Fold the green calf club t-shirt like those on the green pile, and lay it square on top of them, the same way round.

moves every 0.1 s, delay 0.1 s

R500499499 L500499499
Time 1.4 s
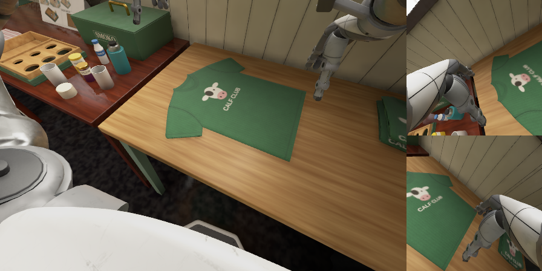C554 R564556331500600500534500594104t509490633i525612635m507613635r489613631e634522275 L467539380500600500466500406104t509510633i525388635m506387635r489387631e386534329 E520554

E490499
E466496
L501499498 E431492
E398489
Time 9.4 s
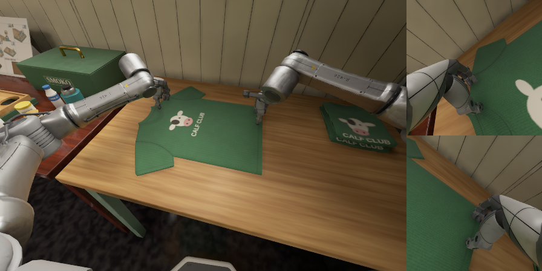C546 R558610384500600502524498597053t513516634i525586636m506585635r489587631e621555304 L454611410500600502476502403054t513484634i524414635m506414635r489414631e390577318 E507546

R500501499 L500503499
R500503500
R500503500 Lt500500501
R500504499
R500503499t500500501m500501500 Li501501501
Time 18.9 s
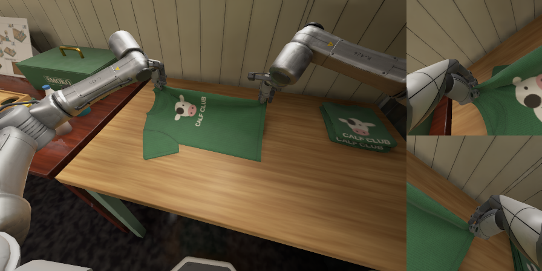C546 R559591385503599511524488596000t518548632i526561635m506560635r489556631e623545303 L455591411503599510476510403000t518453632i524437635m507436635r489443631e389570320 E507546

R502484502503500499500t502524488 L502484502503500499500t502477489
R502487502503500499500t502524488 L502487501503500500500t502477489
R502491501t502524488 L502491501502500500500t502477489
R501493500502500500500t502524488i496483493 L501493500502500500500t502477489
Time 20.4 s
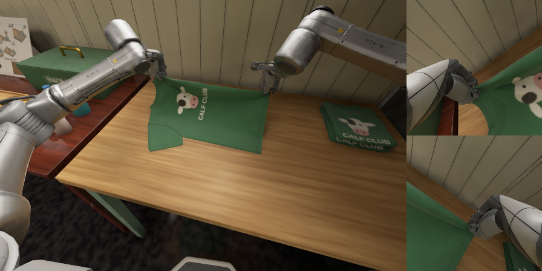C546 R560582387504598517524483596000t518548632i524561635m506560635r489555631e623541302 L456583413504599516476516404000t518453632i524437635m507436635r489443631e389568320 E507546

R503485501502501499500t502523488 L502485501502500499500t502477489
R503482502502500499500t502523488 L503481502t502477489
R503478503503500499500t502523488 L504478503503500500500t502477489
R504475504503500500500t502523488 L505474504503500499500t502477489e506488506
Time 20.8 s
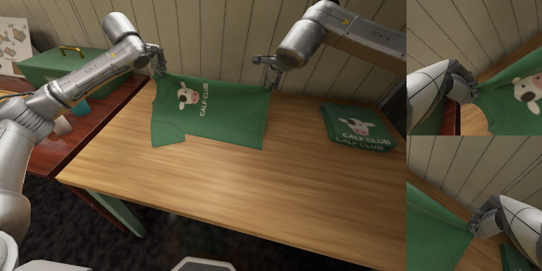C546 R561577388505598519524481595000t518548632i524561635m506560635r489555631e623538302 L457577414505598518476519405000t518453632i524437635m507436635r489443631e390565322 E507546

R505473505503500500500t502523488 L505472505504500499500t502478489e507487507
R506472506503500499500t502523488 L505471506503500499500t502478489e508487507
R507472506503500499500t502523488 L506472506503500499500t502477489
R507472507503500499500t502523488 L506471506503500499500t502477489
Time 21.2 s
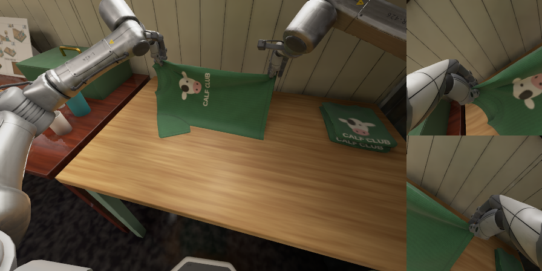C546 R563567391506597523524477594000t518548632i524561635m506560635r489555631e623534301 L459567417506597522477523406000t518453632i524437635m507436635r489443631e392560324 E507546

R507472507503500499500t502523488 L506472507504500499500t502478489
R506473507503500499500t502523488 L507472507t502478489
R506473508503501500500t502523488 L507473508503500500500t502478489
R507473508503500500500t502523488 L507473508503500500500t502478489
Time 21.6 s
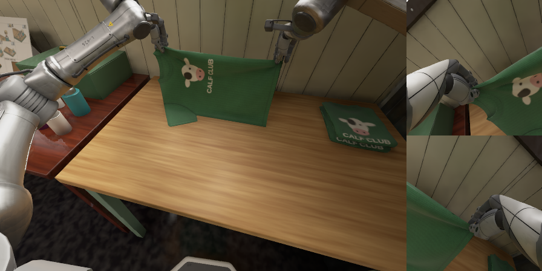C546 R566554395507596527523473593000t518548632i524561635m506560635r489555631e622528301 L462554421507596526477527407000t518453632i524437635m507436635r489443631e398553328 E507546

R507474508503500499500t502523488 L507474508503500499500t502478489
R507474508503500499500t502523488 L507474508503500499500t502478489
R507475509t502523488 L507474508t502478489
R508475510502500499500t502523488 L507474509503499500500t502478489
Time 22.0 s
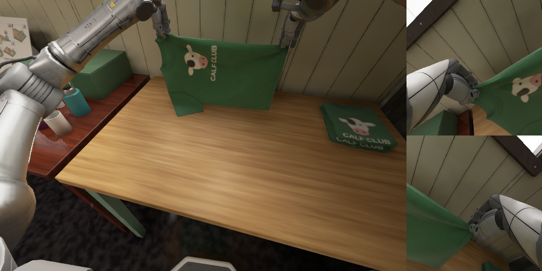C546 R568545398507595530523470592000t518548632i524561635m506560635r489555631e621525301 L464545424508595529477531408000t518453632i524437635m507436635r489443631e401549330 E507546

R508475510503500499500t502523488 L508475510t502478489
R509475511t502523488 L509475511503500499500t502478489
R509475512502500500500t502523488 L509475512t502478489
R509476512502500500500t502523488 L509475512502500500500t502478489
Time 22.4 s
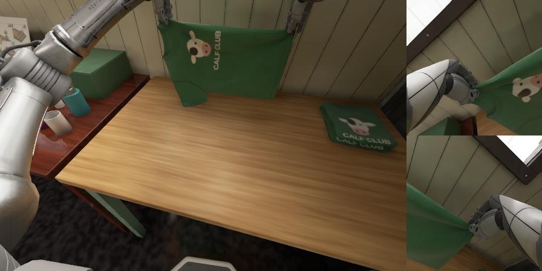C546 R572535403508594532523467592000t518548632i524561635m506560635r489555631e619521302 L468535429508594532478533408000t518453632i524437635m507436635r489443631e408543333 E507546

R509476512503500499500t502523488 L509475512502500500500t502478489
R509476513t502523488 L510476513503500500500t502478489
R509476513t502523488 L509477513t502478489
R509478512502500500500t502523488 L508479512502500499500t502478489
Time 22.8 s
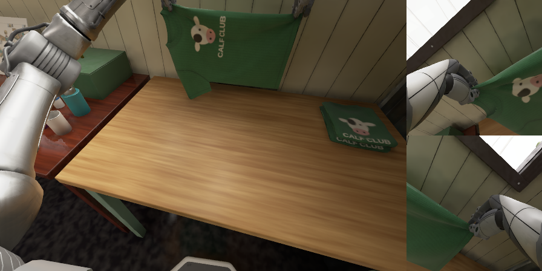C546 R575526409509594534523465591000t518548632i524561635m506560635r489555631e615517303 L471525435509594534477535409000t518453632i524437635m507436635r489443631e417536335 E507546

R508482511t502523488 L507482510t502478489
R506485509t502523488 L506485509502499500500t502478489
R505488507502501499500t502523488 L506487507t502478489
R504491505t502523488 L504491505t502478489
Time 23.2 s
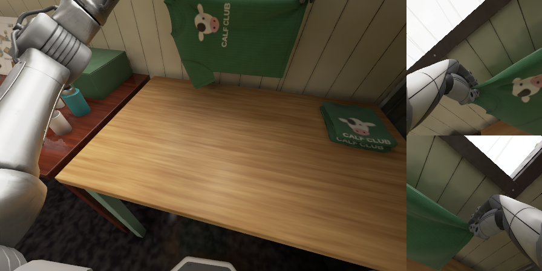C546 R579518414508593535523464591000t518548632i524561635m506560635r489555631e611514305 L475518440509593535478537410000t518453632i524437635m507436635r489443631e425530336 E507546

R502493503t502523488 L502493502t502478489
Rt502523488 Lt502478489
Rt502523488 Lt502478489
R500499498t502523488 Lt502478489
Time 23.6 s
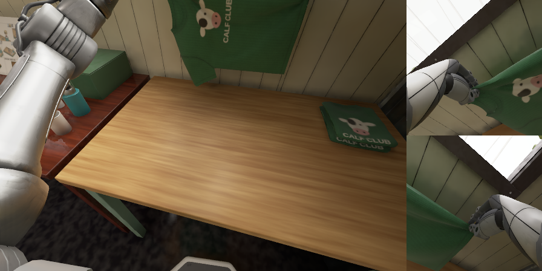C546 R580516416509593536523463590000t518548632i524561635m506560635r489555631e609513305 L476515442509593536478537410000t518453632i524437635m507436635r489443631e429527336 E507546

Rt502523488 L500499499t502478489
Rt502523488 Lt502478489
Rt502523488 Lt502478489
Rt502523488 L499499498t502478489
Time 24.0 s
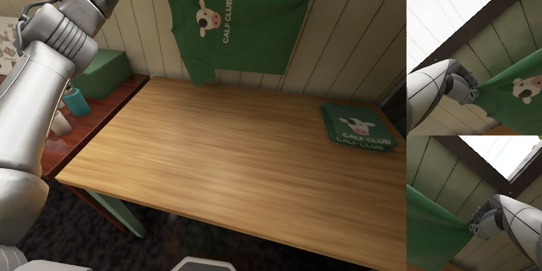C546 R580516416509593536523463590000t518548632i524561635m506560635r489555631e609513305 L476515442509593536478537410000t518453632i524437635m507436635r489443631e429527336 E507546

Rt502523488 Lt502478489
Rt502523488 Lt502478489
Rt502523488 Lt502478489
Rt502523488 Lt502478489
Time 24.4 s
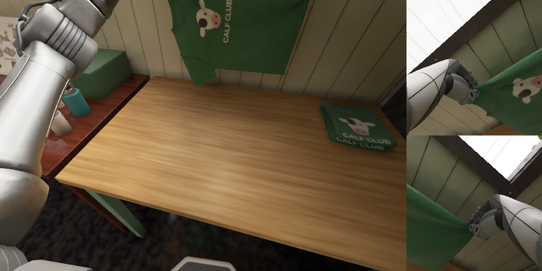C546 R580516416509593536523463590000t518548632i524561635m506560635r489555631e609513305 L476515442509593536478537410000t518453632i524437635m507436635r489443631e429527336 E507546

Rt502523488 Lt502478489
Rt502523488 Lt502478489
Rt502523488 Lt502478489
Rt502523488 Lt502478489
Rt502523488 Lt502478489
Rt502523488 Lt502478489
Rt502523488 Lt502478489
Rt502523488 Lt502478489
R500499502t502523488 L500499502t502478489
R501500506500499500500t502523488 L501500506t502478489
R502501510t502523488 L502502510t502478489
R504503513t502523488 L503504512500501500500t502478489
R504505514t502523488 L504505514t502478489
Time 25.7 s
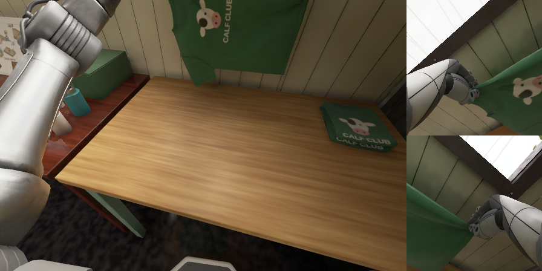C546 R581516419509593536522463590000t518548632i524561635m506560635r489555631e608513307 L476516445509593536478537410000t518453632i524437635m507436635r489443631e433526337 E507546

R504507514t502523488 L503507514t502478489
R502511510t502523488 L502512509t502478489
R501515505t502523488 L501515504t502478489
R499519498t502523488e506517503 L499520498t502478489e490517502
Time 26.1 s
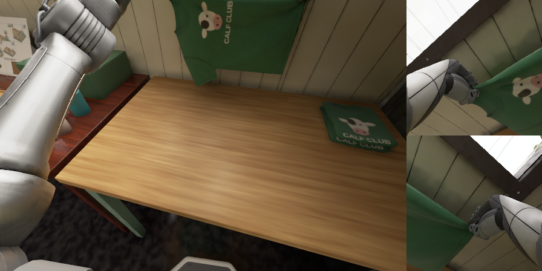C546 R582520425509593536522463590000t518548632i524561635m506560635r489555631e604516309 L478520451509593536477537410000t518453632i524437635m507436635r489443631e440525337 E507546

R498521493t502523488 L498521493t502478489e481521502
R497519487500500500500t502523488 L496520486t502478489
R495515481499500501500t502523488 L495515481t502478489
R494511476t502523488 L494511476499500500500t502478489
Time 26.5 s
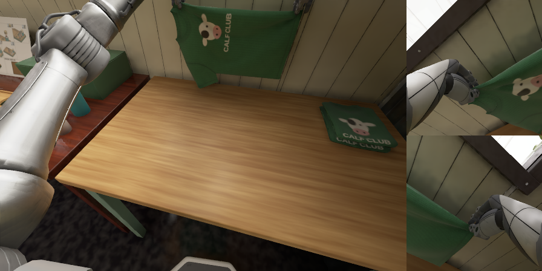C546 R582528423509593536522462590000t518548632i524561635m506560635r489555631e609521308 L478528449509593536477537410000t518453632i524437635m507436635r489443631e432532338 E507546

R494509474498499501500t502523488 L493509473498500500500t502478489
R494508474t502523488 L493509473t502478489
R494508475498500500500t502523488 L493509475498501500500t502478489
R493508476t502523488 L493509476t502478489
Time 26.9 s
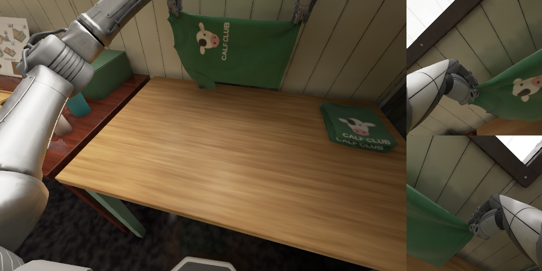C546 R579533414508593535522464591000t518548632i524561635m506560635r489555631e617523304 L475533440509593536478537410000t518453632i524437635m507436635r489443631e420540336 E507546

R494508476t502523488 L493509475498500500500t502478489
R494509476498500501500t502523488 L494509475t502478489
R495509476t502523488 L495510476t502478489
R494511478t502523488 L494511478498500500500t502478489e482508494
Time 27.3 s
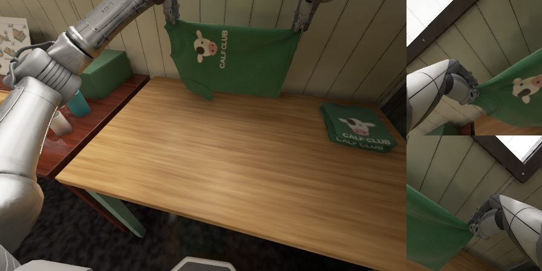C546 R577537403508594534523465591000t518548632i524561635m506560635r489555631e623524299 L473537429509593535477536409000t518453632i524437635m507436635r489443631e409547333 E507546

R494512479t502523488 L494512478t502478489
R494514479t502523488 L494513479t502478489
R496514479498500500500t502523488 L494514479t502478489
R495515480t502523488 L495515480t502478489
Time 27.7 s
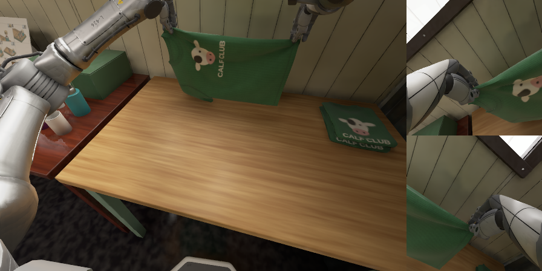C546 R575542396508594534523465591000t518548632i524561635m506560635r489555631e626525296 L471542422509594534478535409000t518453632i524437635m507436635r489443631e403549331 E507546

R495516480t502523488 L495516480t502478489
R496516482t502523488 L495516482498500501500t502478489
R496514485t502523488 L496514484t502478489
R497511488t502523488 L497512488t502478489
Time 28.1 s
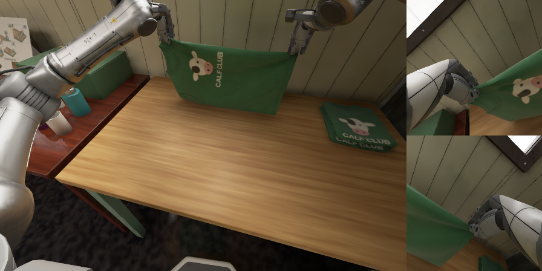C546 R573549388508594533522467592000t518548632i524561635m506560635r489555631e630527293 L469549414508594533477534409000t518453632i524437635m507436635r489443631e397554327 E507546

R498510489499500500500t502523488 L497510490t502478489
R498507492t502523488 L498507492t502478489
R498505494t502523488 L499505494t502478489
R499502496t502523488 L500503496t502478489
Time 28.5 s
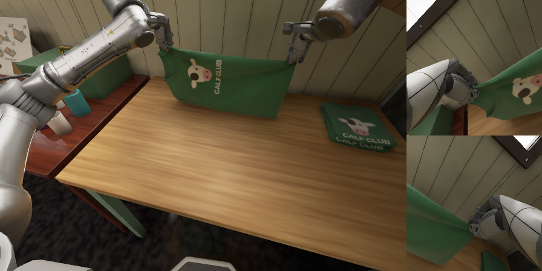C546 R572553384508594532523467592000t518548632i524561635m506560635r489555631e631528292 L468553410508594532477533408000t518453632i524437635m507436635r489443631e394557325 E507546

Rt502523488 Lt502478489
Rt502523488 Lt502478489
Rt502523488 Lt502478489
Rt502523488 Lt502478489
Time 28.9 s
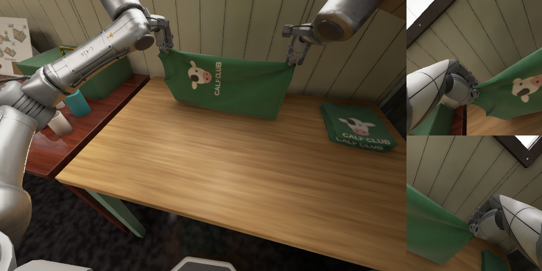C546 R572554384508595532522467592000t518548632i524561635m506560635r489555631e632529292 L468555409508594532477533408000t518453632i524437635m507436635r489443631e393558325 E507546

Rt502523488 Lt502478489
Rt502523488 Lt502478489
Rt502523488 Lt502478489
Rt502523488 Lt502478489
Rt502523488 Lt502478489
Rt502523488 Lt502478489
Rt502523488 Lt502478489
Rt502523488 Lt502478489
Rt502523488 Lt502478489
Rt502523488 Lt502478489
R499501497t502523488 L499500497t502478489
R499502495t502523488 L498502495t502478489
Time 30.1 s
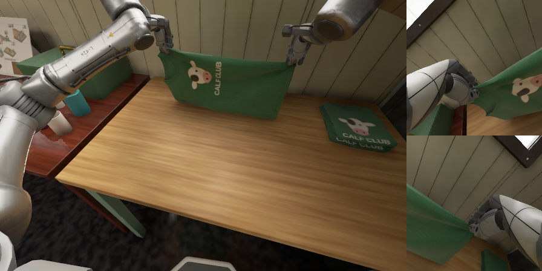C546 R572554384508595532522467592000t518548632i524561635m506560635r489555631e632528292 L468555409508594532477533408000t518453632i524437635m507436635r489443631e394558325 E507546

R498505492t502523488 L497504492t502478489
R498507489t502523488 L497506489t502478489
R497509486t502523488 L497509486t502478489
R497511484t502523488 L496511484t502478489
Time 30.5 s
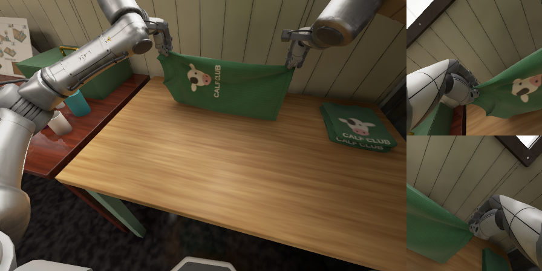C546 R571557381508595532522467592000t518548632i524561635m506560635r489555631e632529291 L467556407508594532477533408000t518453632i524437635m507436635r489443631e392559324 E507546

R495514481t502523488 L495514482499501500500t502478489
R494516479t502523488 L495516480t502478489
R494517478t502523488 L495517478t502478489
R495519478t502523488 L495518478t502478489
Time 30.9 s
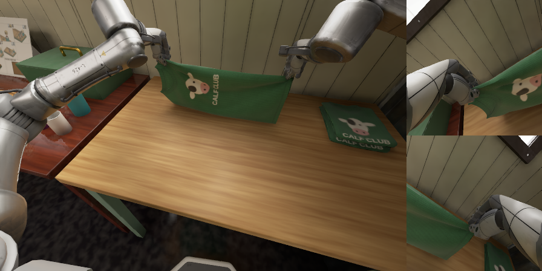C546 R569562374508594532522467592000t518548632i524561635m506560635r489555631e634531289 L465562400508595531477533408000t518453632i524437635m507436635r489443631e387563320 E507546

R496519479t502523488 L495519479t502478489
R495519480t502523488 L495519479t502478489
R495519480499500501500t502523488 L495519479499500500500t502478489e489508488
R495519480t502523488 L495519480t502478489
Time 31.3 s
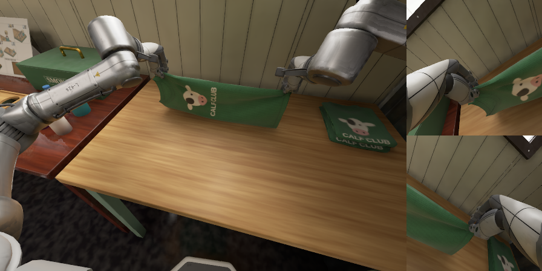C546 R567570366508594532523467592000t518548632i524561635m506560635r489555631e636533287 L463570392508595532477533408000t518453632i524437635m507436635r489443631e381569314 E507546

R495520479498500500500t502523488 L495519480t502478489
R495520479t502523488 L496520480498500501500t502478489
R495520480t502523488 L495520481t502478489
R496520481499500500500t502523488 L495520481t502478489
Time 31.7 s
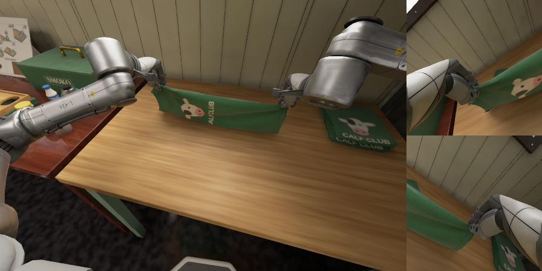C546 R565579358507595531523469592000t518548632i524561635m506560635r489555631e638536286 L461578384508595530477531408000t518453632i524437635m507436635r489443631e377572309 E507546

R496521481498500500500t502523488 L495521480499500500500t502478489
R495520481498500500500t502523488 L496521480t502478489
R495520480t502523488 L496520481498500500500t502478489
R495520480499500500500t502523488 L495520481t502478489
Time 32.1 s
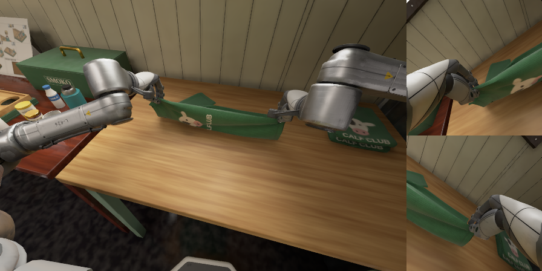C546 R563587350507595529523470593000t518548632i524561635m506560635r489555631e638540287 L459587376508595529477530408000t518453632i524437635m507436635r489443631e373577303 E507546

R496520481499500501500t502523488 L495520480t502478489
R496520480t502523488 L495521480499500501500t502478489
R495520480499500500500t502523488 L496520481t502478489
R495520481t502523488 L496520481t502478489
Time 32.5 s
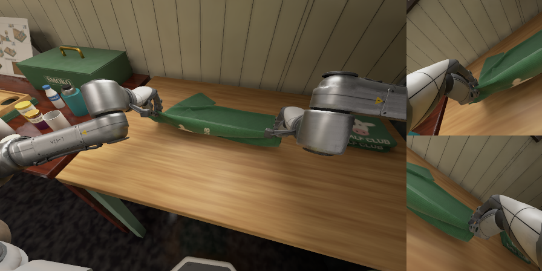C546 R562596342506596528523471593000t518548632i524561635m506560635r489555631e638545287 L457596368507596528477529407000t518453632i524437635m507436635r489443631e369582296 E507546

R496519483t502523488 L496519482499500500500t502478489
R497517484499501500500t502523488 L496516484t502478489e494506486
R497514486t502523488 L497513487t502478489e495504489
R497511489t502523488 L497511489t502478489
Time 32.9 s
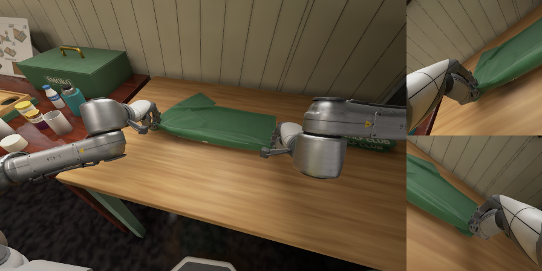C546 R560604335506596527523472593000t518548632i524561635m506560635r489555631e637550289 L456604361507596527477528407000t518453632i524437635m507436635r489443631e367586290 E507546

R498509491t502523488 L498509491t502478489
R499506493t502523488 L499506493t502478489
R499503496t502523488 L500503496t502478489
Rt502523488 Lt502478489
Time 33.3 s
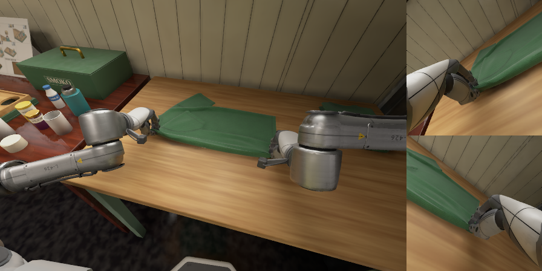C546 R559608332506596527524473593000t518548632i524561635m506560635r489555631e636554290 L455608358507596527477528407000t518453632i524437635m507436635r489443631e365587286 E507546

Rt502523488 Lt502478489
Rt502523488 Lt502478489
Rt502523488 Lt502478489
Rt501518492i498486494m500493497r500502500 Lt501483492i498515494m499508497r500499500
Rt500504498i499493497m501498499r500505500 Lt500495499i499508498m499505499r500497500
Rt498493502i500500499m501502501r500507500 Lt499506502i500502500m500502500r500495500
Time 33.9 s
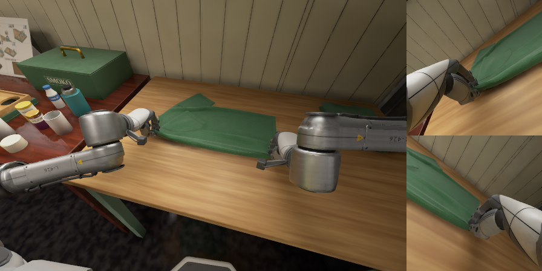C546 R559608332506596527524473593000t518548632i525561635m506560635r489556631e636554290 L455608358507596527476528407000t518453632i525437635m506436635r489442631e365588286 E507546

Rt498490502i500501500m501503500r500506500 Lt498509502i500501500m500501500
Rt498490502m500503500 Lt498508502r500497500
Rt499494501m500501500 Lt499506501i500499500
Rt499495500i500504500m500504500r500504500 Lt499505500i500496500m500497500r500496500
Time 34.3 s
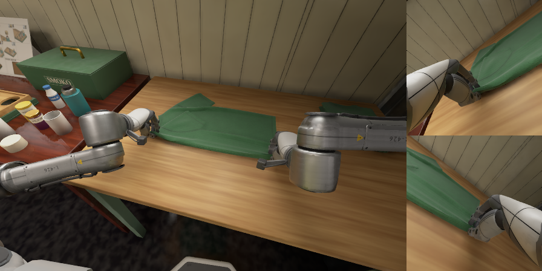C546 R559608332506596527524473593008t516538634i525562635m507563635r489563631e636554290 L455608358507596527476528407008t516462635i525438635m506437635r489437631e365588286 E507546

Rt500498500m500503500 Lt500503500
Lm500497500
Lm500499500
Rt499497500i500504500m500504500r500504500 Lt500503500i500496500m500496500r500496500
hold
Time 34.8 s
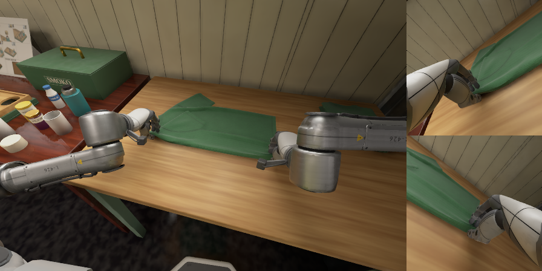C546 R559608332506596527524473593014t516535634i525566635m507566635r489566631e636554290 L455608358507596527476528407015t516465635i525434635m506434635r489434631e365588286 E507546

hold
Rm500500501 Lt500500499i501500500m500499500r499500500
Rt499496500i500503500m500503500r500503500 Lt500503500i500497500m500497500r500497500
Rt500499500i500501500m500501500r500501500 Lt500501500i500499500m500499500r500499500
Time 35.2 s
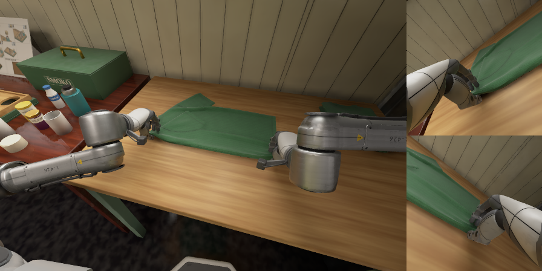C546 R559608332506596527524473593021t516532634i525570635m507570636r489570631e636554290 L455608358507596527476528407021t516468634i525431635m506430635r488430631e365588286 E507546

R500499498t499496500i500503500m500504500r500503500 Lt499504500i500496500m500497500r500496500
R500499498500499500500t500499500i500501500m500501500r500501500 L500499498t500501500i500499500m500499500r500499500
Rt499496500i500504500m500504500r500504500 Lt499504500i500496500m500496500r500496500
Rt499494500i500506500m500506500r500506500 L500498498t499506500i500494500m500493500r500494500
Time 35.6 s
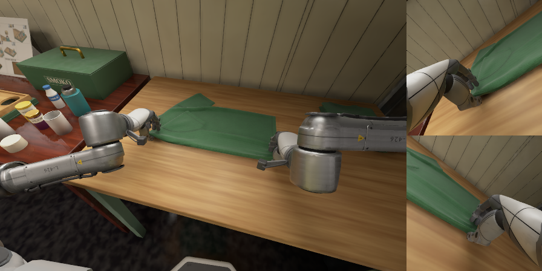C546 R559608332506596527523473593027t515529634i525572635m507573635r489573631e636554290 L455608357507596527476528407027t515471634i525428635m506428635r488427631e365588286 E507546

R501497498r500506500 L499497499t499506500i500494500m500494500
R501495498 L499495499499499501500
R502492498499500500500 L498492499e501498504
R503490498 L498490500499500501500e503503503
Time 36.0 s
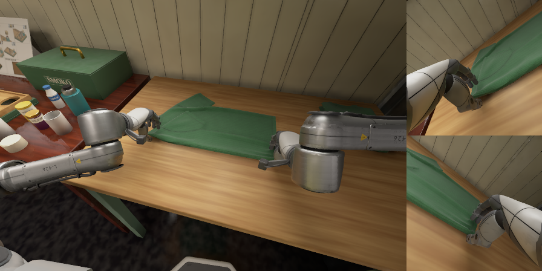C546 R559607331506596526523473594039t514523634i525578635m507579635r488579631e636553289 L454607357506596526477527406039t514477634i525422635m506421635r488421631e365587286 E507546

R503488499498500500500 L499487501e514524503
R502487499 L499486501498500500500e528547503
R502485501498500501500 L498486500497500500500e530543505
R502483502498500501500 L498484501497500501500e519518511
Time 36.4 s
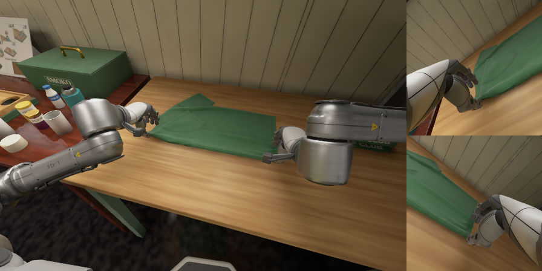C546 R560602331506597524523475594039t514523634i525578635m507579635r488579631e637549288 L454602358507597523477524406040t514477634i525421635m506421635r488421631e370595287 E507546

R503481502497500501500 L499481502498500502500
R503479502497500501500 L500479503498500502500
R502484501 L500484502
hold
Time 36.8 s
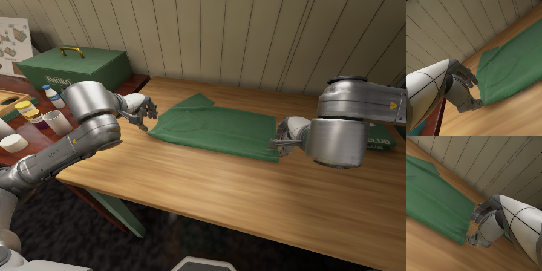C546 R561595332505598520523479595039t514523634i525578635m507579635r488579631e639543286 L453595359505598520476521405040t514477634i525421635m506421635r488421631e375597292 E507546

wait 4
R500500499
hold
hold
hold
R499500500498500500500t501504500i500498500m500497500r500497500 L501499500498500500500t501496500i500503500m500503500r500503500
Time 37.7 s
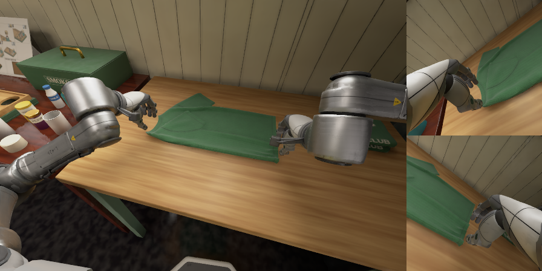C546 R561594332505598520523479595039t514523634i525578635m507579635r488579631e639542286 L453594359505598520476521405040t514477634i525421635m506421635r488421631e375596293 E507546

R499501500497501500500t501506500i500495500m500495500r500495500 L501499500497500500500t501494500i500505500m500505500r500505500
R499502500496501501500t501506500m500495500r500495500 L500500500496500501500t501494500i500505500m500505500r500505500
R499502500496500501500t501505500i500495500m500495500r500495500 L500501499496499501500t501495500i500505500m500505500r500505500
R498502500496500501500t501504500i500495500m500495500r500495500 L501501499496499501500t501496500i500505500m500505500r500505500
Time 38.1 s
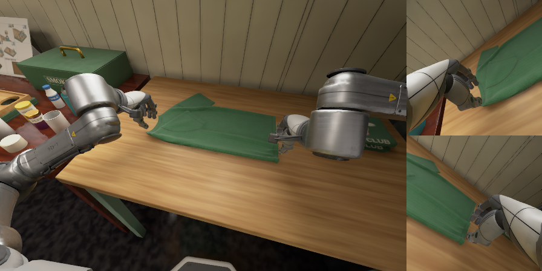C546 R560595332504599516524484596028t515529634i525574635m507574635r489574631e638542286 L453595359504599515476516404029t515471634i525426635m506426635r488426631e376595295 E507546

R498503499497500501500t501504500m500495500r500495500 L501501499497500501500t501496500i500505500m500505500r500505500
R499503499497500501500t501504500i500495500m500495500r500495500 L501502499497500501500t501496500i500505500m500505500r500505500
R499504499497500500500t501504500i500495500m500495500r500495500 L501502499497500500500t501496500i500505500m500505500r500505500
R498504500497500500500t501504500i500495500m500494500r500495500 L501503499497500500500t501496500i500505500m500505500r500505500
